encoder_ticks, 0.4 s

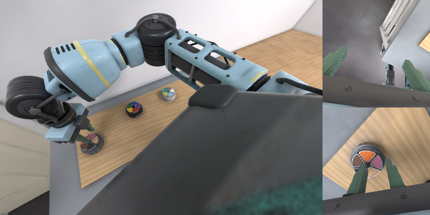R joints 126 8 -99 90 -84 81 -143, 480 29 869, 0 0 -100, 70 -72 0, 35. L joints 6 114 39 132 115 -85 53, 360 318 998, -1 0 -100, 0 -100 0, 110. Torso joints 360. Base. Head -46 54. Camera 181 -52 1251, 41 -42 -81, -72 -70 0
3484,2137,917,3072,1092,2974,421,35,2121,3345,2493,3545,3358,1081,2654,110,360,0,0,2048,1527,2666

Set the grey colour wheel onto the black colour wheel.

3510,2135,910,3074,1118,2970,630,96,2121,3346,2493,3545,3358,1081,2654,110,360,0,0,2048,1527,2666
